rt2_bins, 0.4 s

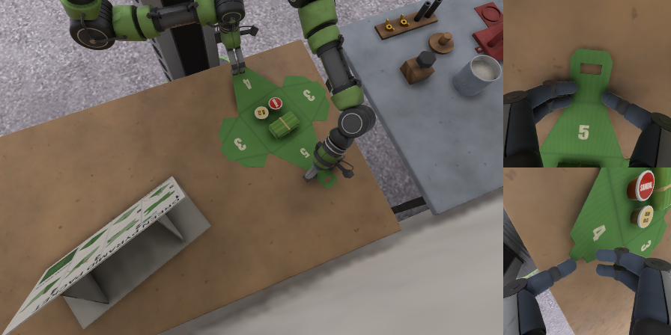R 249 0 813, 41 -15 -90, 85 -31 44, 24, tips 0 -22 128, 12 19 129, -12 19 129. L 665 14 762, 11 1 -99, 1 -100 -1, 36, tips 0 28 129, 12 -21 129, -12 -28 131. Base. Camera 733 -329 1655, -22 19 -96, 61 79 2

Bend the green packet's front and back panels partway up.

0 137 129 145 137 124 129 212 128 128 128 128 128 128 128 128 128 123 128 158 128 79 125 213 128 128 128 128 128 128 128 128 128 128 128 128
